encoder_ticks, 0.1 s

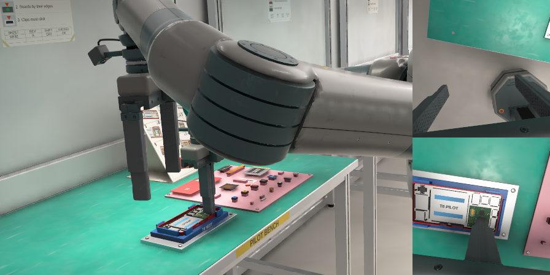R joints 86 29 -86 105 87 -93 95, 577 -100 35, 0 0 -100, -34 -94 0, 0. L joints 110 55 -85 109 -72 106 -123, 530 321 245, 0 0 -100, 0 -100 0, 128. Torso joints 595. Camera 234 1052 476, 27 -94 -22, -96 -26 -7
3028,2377,1069,3241,3041,990,3134,0,3302,2673,1080,3283,1234,3258,646,128,595

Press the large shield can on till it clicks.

3044,2395,1083,3263,3060,975,3137,0,3305,2675,1081,3288,1236,3259,650,128,596
